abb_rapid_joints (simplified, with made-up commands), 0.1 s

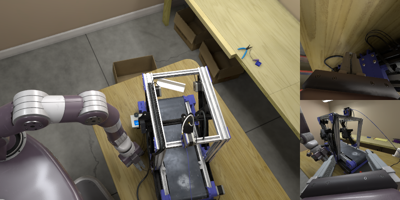R joints 94 52 56 101 -106 -77 139, 263 -293 223, 96 27 -7, 28 -94 22, 94. L joints -29 66 29 81 -55 -28 -7, 396 -97 35, 11 -51 -86, 99 1 12, 8. Torso joints 732. Camera 205 -322 1173, 35 35 -87, 75 -67 3
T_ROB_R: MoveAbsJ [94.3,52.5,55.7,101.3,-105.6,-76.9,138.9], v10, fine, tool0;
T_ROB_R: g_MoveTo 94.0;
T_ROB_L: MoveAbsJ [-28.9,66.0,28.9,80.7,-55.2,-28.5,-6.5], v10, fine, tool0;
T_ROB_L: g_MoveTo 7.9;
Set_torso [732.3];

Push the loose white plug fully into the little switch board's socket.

T_ROB_L: MoveAbsJ [-29.0,61.1,36.0,79.6,-47.5,-31.1,-26.4], v300, fine, tool0;
T_ROB_L: g_MoveTo 5.2;
